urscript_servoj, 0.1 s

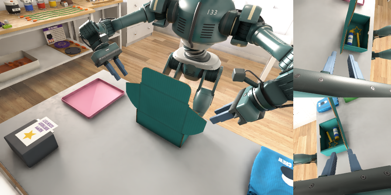R joints 60 45 -47 89 105 -77 -43, 523 -148 200, 8 75 -66, 98 -18 -9, 29. L joints 86 39 -69 55 111 -96 -76, 579 238 229, -6 -57 -82, -99 11 0, 31. Torso joints 312. Base. Camera 1028 227 600, -69 -35 -63, -49 87 6
servoj([1.0488, 0.7895, -0.8152, 1.5508, 1.8388, -1.3520, -0.7556]) # right
rq_move(187) # right
servoj([1.4969, 0.6810, -1.2008, 0.9686, 1.9390, -1.6808, -1.3295]) # left
rq_move(184) # left
set_torso([0.312])
set_base([0.000, 0.000, 0.0000])

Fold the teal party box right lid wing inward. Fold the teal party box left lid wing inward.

servoj([1.0495, 0.7595, -0.7983, 1.4887, 1.8446, -1.3598, -0.9053]) # right
